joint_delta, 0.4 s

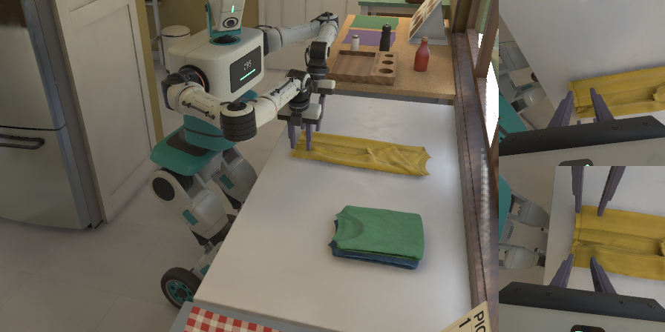R joints 95 29 -90 118 97 -76 -10, 346 -10 801, -4 25 -97, 99 15 0, 41. L joints 96 58 -92 136 -85 70 -4, 326 117 804, 6 -34 -94, 99 14 1, 41. Torso joints 202. Base. Camera 888 -1305 1601, -42 74 -53, 88 48 -3

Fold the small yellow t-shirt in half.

R486500488501480510501500 L482500489501475489501500 B500500500
